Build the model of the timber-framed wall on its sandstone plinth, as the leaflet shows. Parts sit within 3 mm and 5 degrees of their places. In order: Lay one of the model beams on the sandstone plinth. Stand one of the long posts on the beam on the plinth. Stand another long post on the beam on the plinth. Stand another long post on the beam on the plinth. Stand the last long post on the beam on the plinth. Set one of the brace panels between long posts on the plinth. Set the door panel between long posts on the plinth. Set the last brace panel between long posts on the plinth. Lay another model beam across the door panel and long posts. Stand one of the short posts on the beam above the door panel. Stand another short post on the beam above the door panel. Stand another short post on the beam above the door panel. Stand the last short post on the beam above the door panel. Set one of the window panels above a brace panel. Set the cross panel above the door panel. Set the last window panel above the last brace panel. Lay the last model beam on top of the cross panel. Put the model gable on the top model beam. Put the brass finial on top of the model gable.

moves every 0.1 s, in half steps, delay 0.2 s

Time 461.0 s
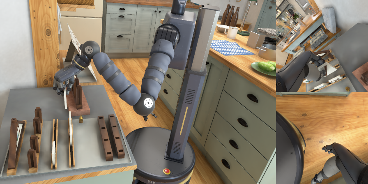C529 R558783656559574469440567544096t515488623i521606624m504606625r487607622l472604602e549652669 L435632477500600499595500532003t515462624i524444625m506443625r490459557l478459551e519632463

L512450594502496501500e443410470
L511450592503496499500e432418488
L510456587e426438511
L508474576503498499500e438464522
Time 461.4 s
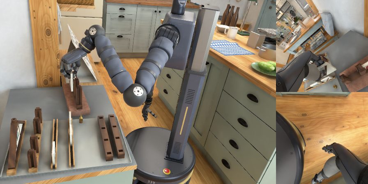C529 R558783656559574469440567544096t515488623i521606624m504606625r487607622l472604602e549652669 L437621497500600499594501534003t515462624i524444625m506443625r490458556l478458551e507617457

L506498560e459480519
L504518536e485484505
L503530516e505486491
L500528504e511484489
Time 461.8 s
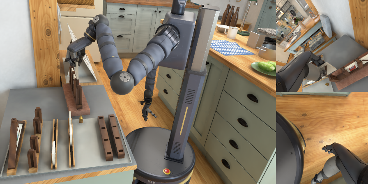C529 R558783656559574469440567544096t515488623i521606624m504606625r487607622l472604602e549652669 L439616513500600499593500536003t515462624i524444625m506443625r490458556l478458551e495608460

L499520502e508486490
L500508500500500500500e505492493
L500502500e501496498
hold
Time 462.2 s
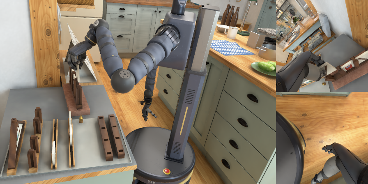C529 R558783656559574469440567544096t515488623i521606624m504606625r487607622l472604602e549652669 L440621515501600500593500536003t515462624i524444625m506443625r490458556l478458551e496605458

hold
hold
L502502501501498503500
L503506499500494504500e507496494
L503508499
